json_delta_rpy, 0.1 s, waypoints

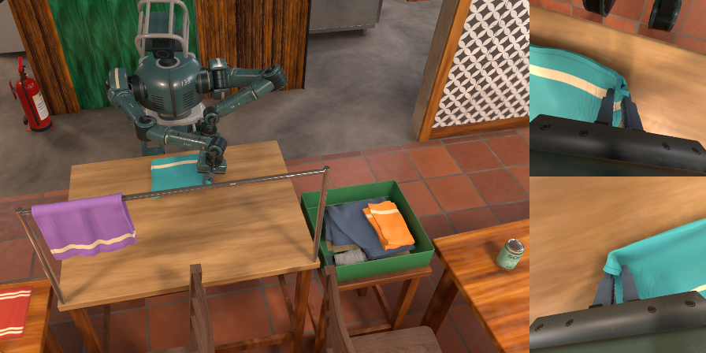R 466 89 817, -13 -25 -96, -1 -97 25, 13. L 326 95 817, 14 -23 -96, 1 97 -23, 13. Base. Camera 1934 -12 2242, -70 16 -69, 21 98 1

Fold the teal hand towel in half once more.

{"right": {"position": {"x": 0.6, "y": -2.1, "z": -2.0}, "rotation": {"roll": -0.2, "pitch": 0.1, "yaw": -0.1}, "grip": 0.06}, "left": {"position": {"x": -0.1, "y": -0.4, "z": -2.0}, "rotation": {"roll": -0.4, "pitch": 0.0, "yaw": 0.0}, "grip": 0.06}, "base": {"forward": -0.7, "left": 0.0, "turn_left": 0.0}}
